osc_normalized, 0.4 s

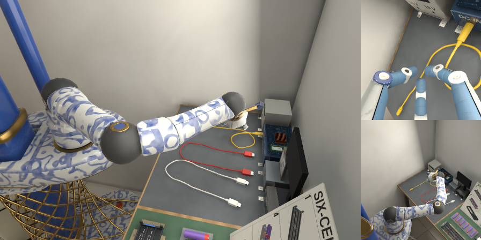R 636 45 69, 27 62 -74, -29 -68 -67, 15, tips 0 -15 147, 14 8 147, -13 7 147. Base. Camera 392 -667 651, 4 79 -62, 100 -8 -4

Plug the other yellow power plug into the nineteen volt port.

[-0.131, 0.083, -0.009, 0.001, -0.003, 0.466, 0.78, 0.000, 0.000, 0.000, 0.000, 0.000, 0.000, 0.000, 0.000, 0.000, 0.000, 0.000, 0.000]
